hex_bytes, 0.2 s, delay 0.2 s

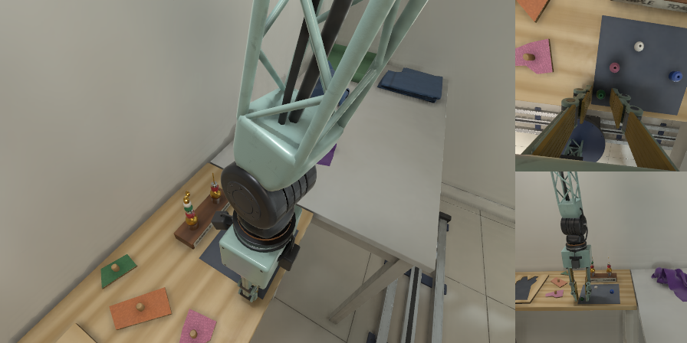R 23 554 186, 0 100 0, 51 0 86, 40. Camera 585, 3 73 68, 100 -5 0

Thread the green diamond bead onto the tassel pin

800800800800800800FFF
